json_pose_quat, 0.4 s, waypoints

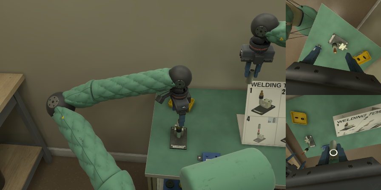R 612 -142 362, 0 0 -100, 0 -100 0, 24. L 501 136 215, 0 0 -100, 95 32 0, 82. Camera -254 135 1038, 72 14 -68, 13 -99 -6
{"right": {"position": [0.612, -0.142, 0.362], "rotation": [0.001, -1.000, 0.001, 0.002], "gripper": 0.024}, "left": {"position": [0.501, 0.136, 0.215], "rotation": [0.001, 0.582, 0.813, 0.001], "gripper": 0.082}}

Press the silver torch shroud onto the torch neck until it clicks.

{"right": {"position": [0.589, -0.082, 0.343], "rotation": [-0.001, -1.000, 0.000, 0.001], "gripper": 0.000}, "left": {"position": [0.427, 0.175, 0.269], "rotation": [0.000, 0.584, 0.812, 0.001], "gripper": 0.110}}
